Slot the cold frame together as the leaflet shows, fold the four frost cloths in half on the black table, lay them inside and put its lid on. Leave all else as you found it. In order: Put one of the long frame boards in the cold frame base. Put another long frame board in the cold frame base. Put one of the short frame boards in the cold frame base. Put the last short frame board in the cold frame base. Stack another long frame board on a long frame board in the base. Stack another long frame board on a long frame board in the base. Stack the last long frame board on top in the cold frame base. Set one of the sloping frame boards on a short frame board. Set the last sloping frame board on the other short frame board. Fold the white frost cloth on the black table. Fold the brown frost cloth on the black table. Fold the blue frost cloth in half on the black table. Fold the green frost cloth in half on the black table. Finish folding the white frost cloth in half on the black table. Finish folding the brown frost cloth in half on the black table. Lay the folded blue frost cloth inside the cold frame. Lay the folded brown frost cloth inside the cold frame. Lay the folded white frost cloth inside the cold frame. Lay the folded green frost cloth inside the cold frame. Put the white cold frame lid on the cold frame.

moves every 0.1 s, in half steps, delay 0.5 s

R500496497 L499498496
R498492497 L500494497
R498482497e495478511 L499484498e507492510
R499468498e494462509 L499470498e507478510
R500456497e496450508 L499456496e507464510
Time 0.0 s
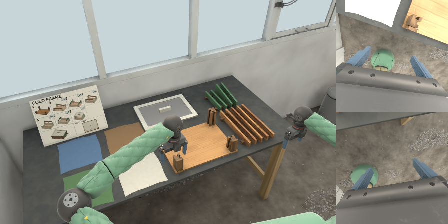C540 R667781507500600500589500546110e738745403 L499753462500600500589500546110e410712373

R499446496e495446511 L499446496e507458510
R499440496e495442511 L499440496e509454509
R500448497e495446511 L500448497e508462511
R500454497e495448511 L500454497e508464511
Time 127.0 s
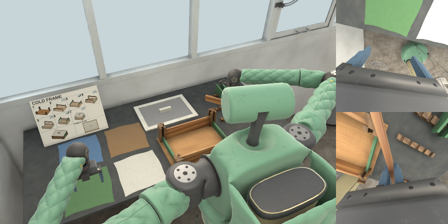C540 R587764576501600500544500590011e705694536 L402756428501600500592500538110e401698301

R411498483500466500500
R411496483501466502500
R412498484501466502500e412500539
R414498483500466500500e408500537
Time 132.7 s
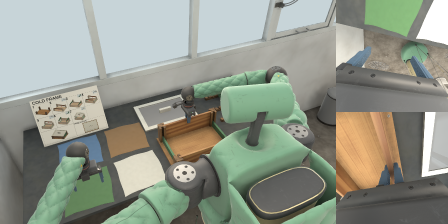C540 R524786566501600500462500593019e647703563 L402756428501600500592499538110e401698301

hold
hold
hold
R503486498
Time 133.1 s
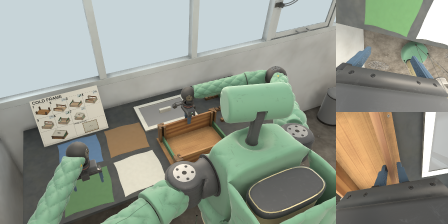C540 R524786566501600500462500593026e647703563 L402756428501600500592500538110e401698301

R503468498
R504446502
R507432507500502500500
R523430525500514500500
R542440544500524500500e534472493
R556466561500532500500e540484491
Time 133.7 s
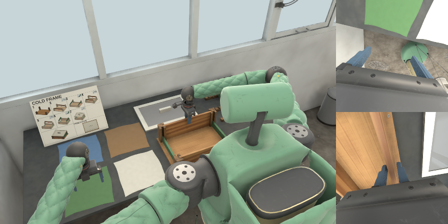C540 R524785566501600500462500593026e647702563 L402756428501600500592499538110e401698301

R560484565500534500500e542492490
R560498565500534500500
R560500565500536500500
R558496567500536500500
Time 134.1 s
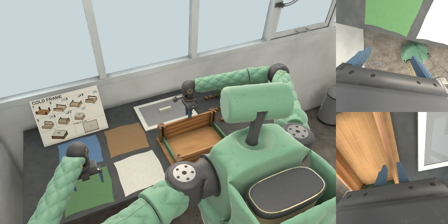C540 R527772569501600500468500595026e653696562 L402756428501600500592499538110e401698301

R560496565500536500500
R558498564500534500500e526502491
R558498564503534500500e521496492
R561498567503536500500
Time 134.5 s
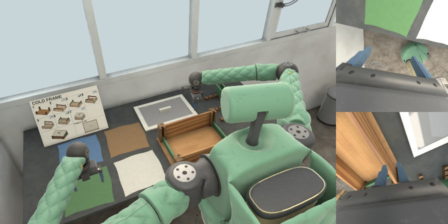C540 R539769583501600500492500600026e663696559 L402756428501600500592500538110e401698301

R561498567500536500500
R558494567500536500500
R561498567502536499500e514502495
R564498568502536499500e509500496 Le491496511
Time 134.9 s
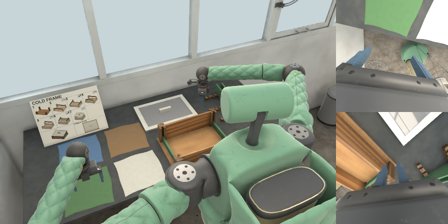C540 R550769597501600499517501598026e670696556 L402756428501600500592499538110e401698301

R560496565501534502500e508500497
R558500564501534502500e504510499
R559494568500536500500e500506500 Le494500512
R561500567500536500500e497506502
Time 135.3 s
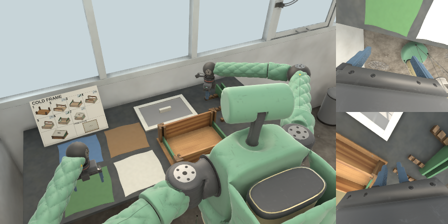C540 R563769611501600500543500590026e675697554 L402756428501600500592500538110e401698301

R560500565502536499500e494506502 Le491510511
R560494565503536500500e492502506
R560500565500536500500e488508504 Le490510510
R560508565500534500500e483508507
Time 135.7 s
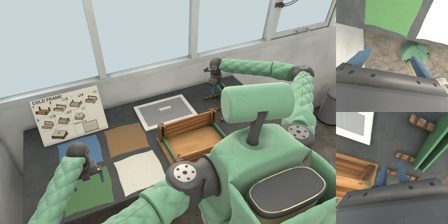C540 R575768624500600500564500577026e678696553 L402756428501600500592499538110e401697301

R557526562502532499500e478518511
R543552546502524499500e479530508
R528580529500516500500e476538508
R514592512501508502500e474542512 Le488498511
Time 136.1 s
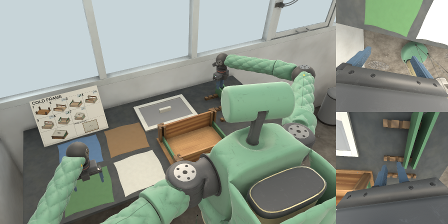C540 R587769638500600500581500558026e679697553 L402756428501600500592499538110e401697301

R505586504e477536506
R503572498e477538509
R500552497
R502548496
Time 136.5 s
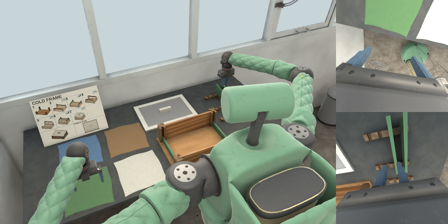C540 R597777650501600499592500540026e676702554 L402756428501600500592500538110e401698301

R502538499
R503532500
R503526498
R502512499
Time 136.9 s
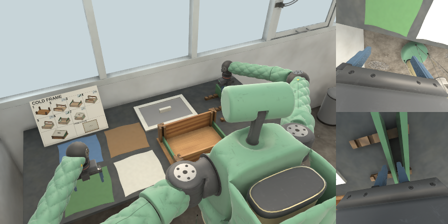C540 R598794651500600500593500538026e674708554 L402756428501600500592500538110e401699301

hold
R502498499
R503498498500500500473
hold
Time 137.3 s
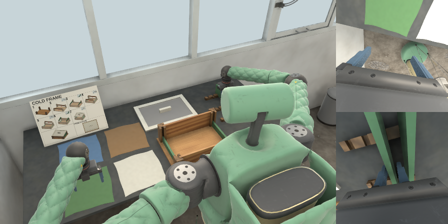C540 R598803651500600500593500538026e673712555 L402756428501600500592500538110e401699301

R502498499
hold
hold
hold
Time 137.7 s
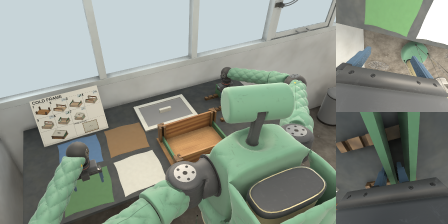C540 R598804651500600500593500538026e673712555 L402756428501600500592500538110e401699301

R504486499
R504470499
R504454499
R503442500e492474506
R502424499
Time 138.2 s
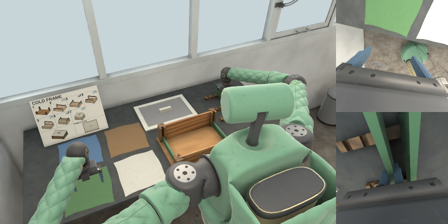C540 R598804651500600500592500538011e673712555 L402756428501600500592500538110e401699301

R502408499
R502402499
R499394498e497462502 Le489502513
R497396492e497460502
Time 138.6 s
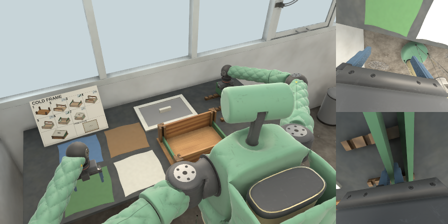C540 R598796651500600500593500538011e674709554 L402756428501600500592500538110e401699301

R490404483
R471430459
R452458436e497486502
R441484422e497488500 Le487500512
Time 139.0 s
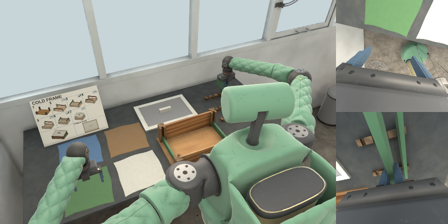C540 R598777651500600500593500538011e677701553 L402756428501600500592500538110e401698301

R440494420
R441500419
R439496419
R439498416
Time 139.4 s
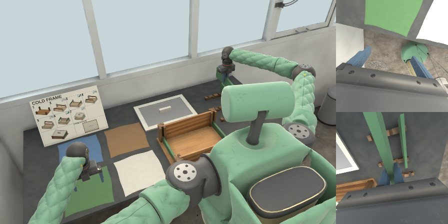C540 R592762643500600500593500538011e679695552 L402756428501600500592500538110e401698301

R439498419e480498510
R440498420e474494512 Le488500511
R439498419e472496513
R441500419e468502513
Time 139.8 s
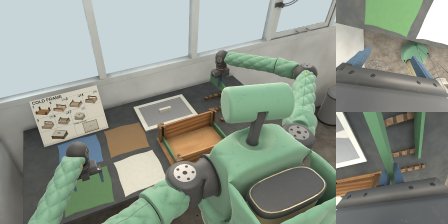C540 R578762627500600500593499538011e680694552 L402756428501600500592500538110e401698301

R440494420 Le491502511
R439498416
R437494417
R441502419
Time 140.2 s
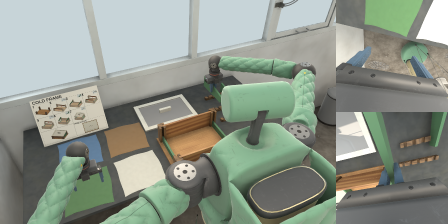C540 R565762610501600500593499538011e677693553 L402756428501600500592499538110e401698301

R440498420
R439498419
R439496419e444496518
R439496419
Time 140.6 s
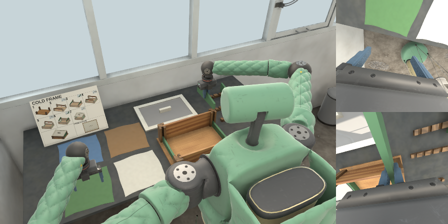C540 R552762593500600500593499538011e672692556 L402756428501600500592499538110e401698301

R439496419
R440498417
R443498421e430498516
R440496420
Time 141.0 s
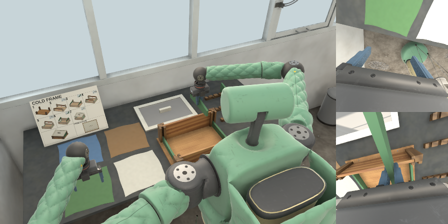C540 R538762577500600500593500538011e663692559 L402756428501600500592500538110e401698301

R439496419
R441498419
R440498417e415498509
R437498417
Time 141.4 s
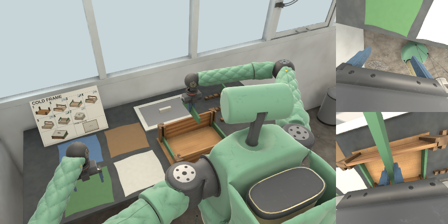C540 R525762561500600500593500538011e651692562 L402756428501600500592499538110e401698301

R439496419
R440496420
R444500422
R453516435
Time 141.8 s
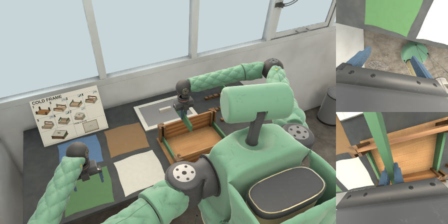C540 R512762544500600500593500538011e635691565 L402756428501600500592500538110e401698301

R469530453e442518498
R485534476
R497526490
R504514499500500500500
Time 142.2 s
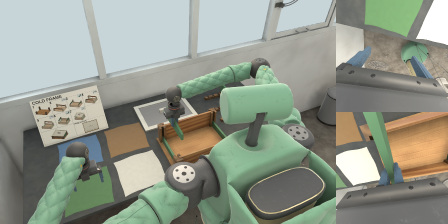C540 R498762527500600500593500538011e618691565 L402756428501600500592500538110e401699301

hold
hold
hold
hold
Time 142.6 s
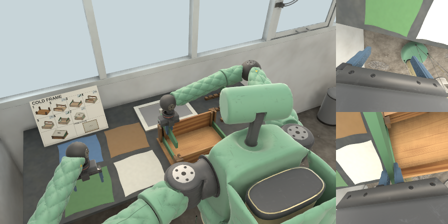C540 R493769521500600500593500538011e611695565 L402756428501600500592499538110e401699301

R502500499
R503504498
R503506498
R503504498
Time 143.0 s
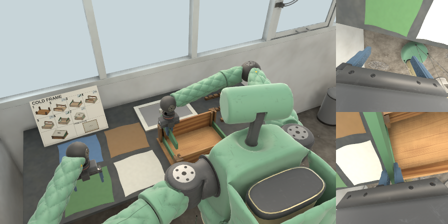C540 R494770521501600500592500538011e610695565 L402756428501600500592500538110e401699301

R502502499
hold
hold
R503496498
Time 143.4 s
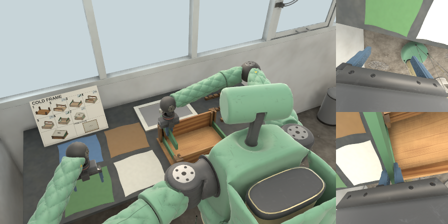C540 R494771521501600500592499538011e610696565 L402756428501600500592500538110e401699301

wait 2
R503500498
R503504498
R503508498
R502508499
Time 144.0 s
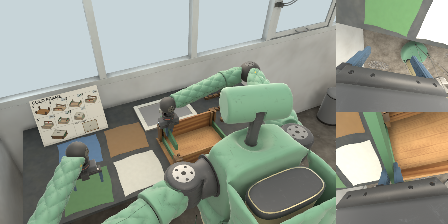C540 R494771521501600500592499538011e610696565 L402756428501600500592500538110e401699301

R503506500
R503504500
hold
R503498498
hold
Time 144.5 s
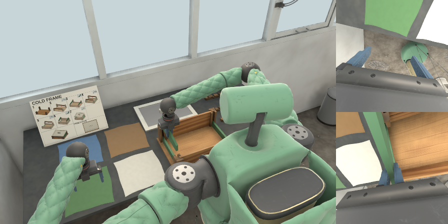C540 R494773521501600500592499538011e610697565 L402756428501600500592500538110e401699301

hold
R502504499
R502512499
R502518499
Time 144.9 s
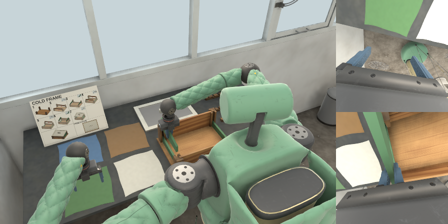C540 R494774521501600500592499538011e610698565 L402756428501600500592500538110e401699301

R502520499
R503520500
R504516499
R504508499
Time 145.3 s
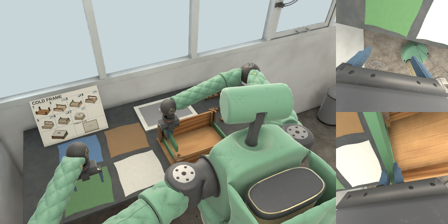C540 R494775521501600500592499538011e610699565 L402756428501600500592500538110e401699301

hold
R502496499
hold
hold
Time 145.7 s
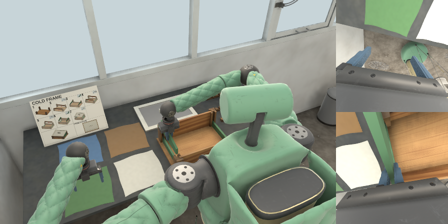C540 R494780521501600500592499538011e610702565 L402756428501600500592499538110e401699301

hold
R502502499e489502498
R502506499e493502500 Le490498510
R503508498
R503510498
R502504499
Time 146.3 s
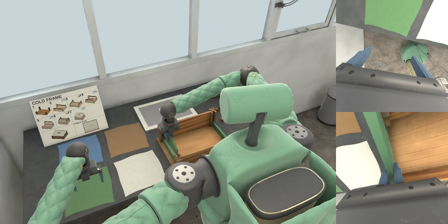C540 R494781521501600500592499538011e609702565 L402756428501600500592499538110e401699301

R503506500
hold
hold
hold
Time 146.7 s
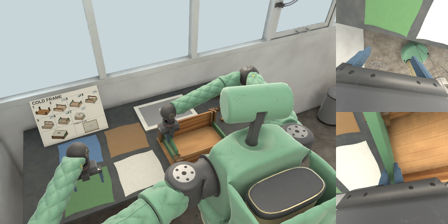C540 R494783521501600500592499538011e609702565 L402756428501600500592500538110e401699301

R502510499
R502520499
R504530499
R504532499
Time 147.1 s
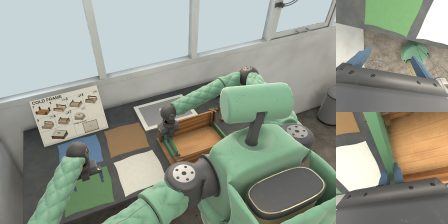C540 R494784521500600500592500538011e609703565 L402756428501600500592500538110e401698301

R504530499
R502524499
R503518498
R503514498
Re489504498
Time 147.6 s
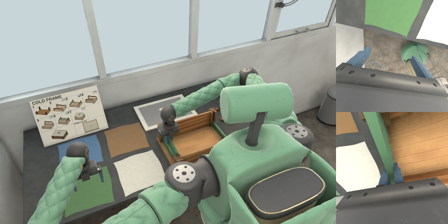C540 R494788521500600500592500538011e609707565 L402756428501600500592500538110e401698301

hold
hold
R503502500500500500518
R503500500
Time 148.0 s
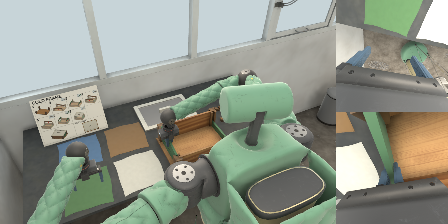C540 R494793521500600500592500538011e608709565 L402756428501600500592499538110e401698301

hold
hold
hold
hold
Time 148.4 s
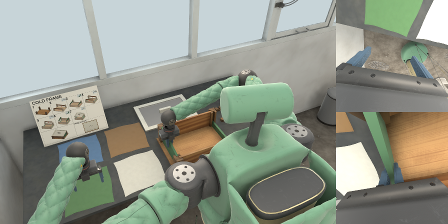C540 R494793521500600500592500538011e608708565 L402756428501600500592500538110e401698301

hold
R503496498
hold
R502496499
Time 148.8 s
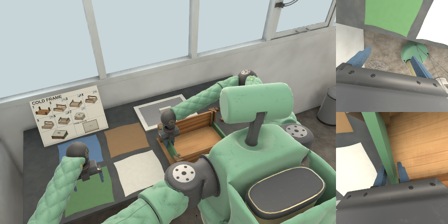C540 R494794521501600500592499538029e608709565 L402756428501600500592500538110e401698301

hold
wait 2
R502484499
R502468499
R502446499
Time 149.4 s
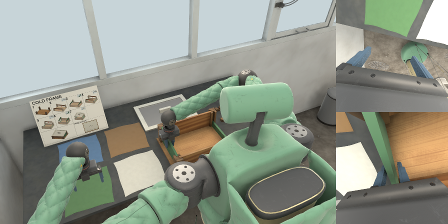C540 R494793521501600500592499538029e608708565 L402756428501600500592500538110e401698301

R504428499e498464501
R509410506e507448503
R516408515
R535430539
R555458562
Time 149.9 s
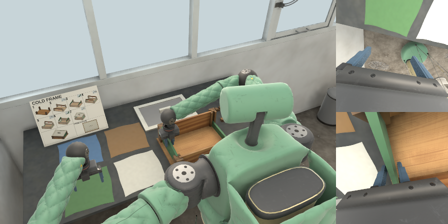C540 R493790521501600500592500538029e609706565 L402756428501600500592500538110e401698301

R567482575
R569492578e578496498
R569498578e576494497 Le494498509
R568498577e570498494
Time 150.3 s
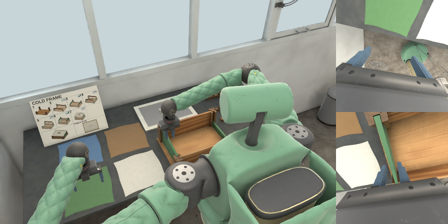C540 R495772523500600500592500538029e615696566 L402756428501600500592499538110e401699301

R568496577e570500491
R570498580e569504490 Le491500511
R569498578e563506489
R567494580e558498488
